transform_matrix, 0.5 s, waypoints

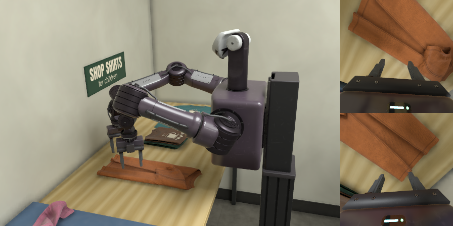R 607 -91 848, 0 0 -100, 78 63 0, 67. L 481 55 860, -1 -1 -100, -88 -47 1, 65. Base. Camera -88 1159 1539, 31 -89 -35, -95 -32 -4
right matrix: -0.630 0.777 -0.001 0.607 0.777 0.630 0.003 -0.091 0.003 0.001 -1.000 0.848; gripper: 0.067
left matrix: 0.468 -0.883 -0.006 0.481 -0.883 -0.468 -0.006 0.055 0.002 0.008 -1.000 0.860; gripper: 0.065
base: 0.000 0.000 0.000

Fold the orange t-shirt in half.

right matrix: -0.333 0.943 -0.003 0.617 0.943 0.333 0.003 -0.097 0.004 -0.002 -1.000 0.844; gripper: 0.053
left matrix: 0.233 -0.972 -0.003 0.558 -0.972 -0.233 -0.006 0.047 0.005 0.005 -1.000 0.856; gripper: 0.052
